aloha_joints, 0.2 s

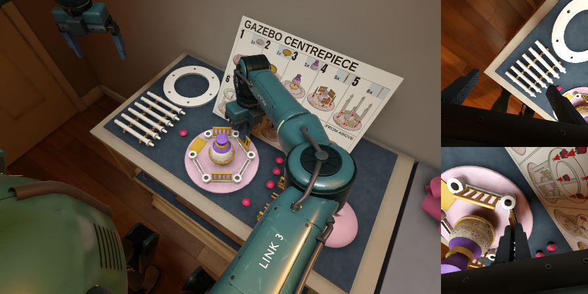R joints 90 6 -104 57 -79 86 -15, 534 -42 74, -13 -7 -99, 90 -43 -9, 4. L joints 102 68 -89 100 -83 101 -117, 438 364 229, 0 -1 -100, 50 -86 1, 110. Torso joints 371. Base. Camera 169 -213 647, 43 30 -85, 57 -82 0
[1.783, 1.187, -1.548, 1.751, -1.447, 1.765, -2.035, 1.00, 1.563, 0.103, -1.815, 1.001, -1.387, 1.502, -0.256, 0.03, 0.371, 0.000, 0.000, 0.000]

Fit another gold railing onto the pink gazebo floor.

[1.782, 1.186, -1.548, 1.749, -1.447, 1.765, -2.036, 1.00, 1.570, 0.161, -1.818, 1.115, -1.424, 1.423, -0.189, 0.00, 0.371, 0.000, 0.000, 0.000]
